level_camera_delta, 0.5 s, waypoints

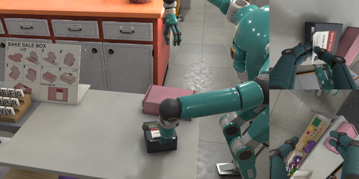R 171 641 1410, 5 94 -34, 43 -33 -84, 74, tips 0 -46 146, 12 45 147, -12 44 147. L 73 738 788, -5 88 47, -9 -47 88, 0, tips 0 7 146, 12 -8 147, -12 -8 147. Base. Camera 1600, -3 55 83, 100 5 0

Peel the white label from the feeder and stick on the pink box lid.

R500500500500500500499t500500500i500500500m500500500 L500480507500500500501t500491496i500505497m500504497 B500500500
